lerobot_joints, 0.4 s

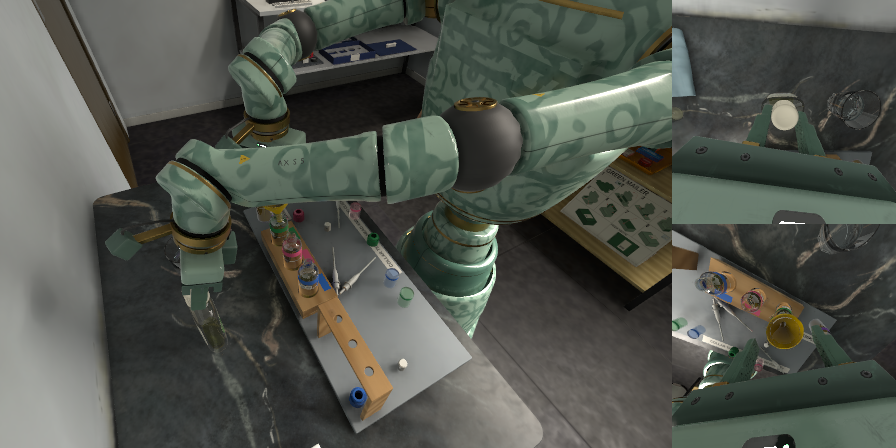R joints 77 21 -71 90 114 -125 66, 505 -85 190, 0 0 -100, 66 -75 0, 74. L joints 92 -6 -108 27 118 -75 46, 683 51 158, 26 -4 -97, -16 -99 0, 33. Torso joints 322. Base. Camera 645 370 607, -35 -57 -74, -88 47 6
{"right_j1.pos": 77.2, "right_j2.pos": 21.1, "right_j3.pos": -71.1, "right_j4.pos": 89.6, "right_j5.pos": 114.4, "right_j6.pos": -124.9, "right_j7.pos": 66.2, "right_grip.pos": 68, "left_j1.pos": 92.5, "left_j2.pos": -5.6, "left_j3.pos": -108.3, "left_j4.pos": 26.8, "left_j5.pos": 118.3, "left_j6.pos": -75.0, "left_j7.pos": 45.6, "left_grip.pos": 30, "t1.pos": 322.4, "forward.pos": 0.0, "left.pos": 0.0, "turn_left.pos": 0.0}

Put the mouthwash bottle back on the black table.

{"right_j1.pos": 76.3, "right_j2.pos": 21.0, "right_j3.pos": -70.4, "right_j4.pos": 89.2, "right_j5.pos": 114.0, "right_j6.pos": -125.1, "right_j7.pos": 65.6, "right_grip.pos": 68, "left_j1.pos": 92.5, "left_j2.pos": -5.6, "left_j3.pos": -108.3, "left_j4.pos": 26.9, "left_j5.pos": 118.2, "left_j6.pos": -75.1, "left_j7.pos": 45.7, "left_grip.pos": 22, "t1.pos": 321.9, "forward.pos": 0.0, "left.pos": 0.0, "turn_left.pos": 0.0}
